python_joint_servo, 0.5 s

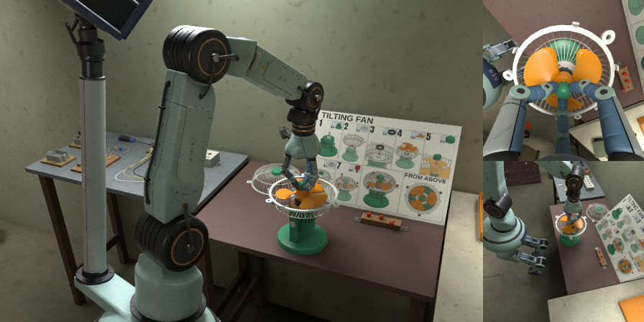R joints 7 0 111 1 57 41, 387 -48 190, 0 0 -100, 65 -76 0, 20, tips 0 -17 145, 15 10 145, -17 8 145. Torso joints 130. Base. Camera -505 -633 797, 66 60 -45, 65 -76 -5
arm.servo_j([0.126, 0.008, 1.940, 0.026, 0.990, 0.722])
arm.gripper.move(0.020)
arm.move_thumb(0.000, -0.017, 0.145)
arm.move_index(0.015, 0.010, 0.145)
arm.move_middle(-0.017, 0.008, 0.145)
torso.move(0.130)
base.move(0.000, 0.000, 0.000)

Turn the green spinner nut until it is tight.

arm.servo_j([0.133, 0.009, 1.943, 0.037, 0.985, 0.858])
arm.gripper.move(0.021)
arm.move_thumb(0.001, 0.010, 0.127)
arm.move_index(-0.022, -0.006, 0.116)
arm.move_middle(0.017, -0.015, 0.114)
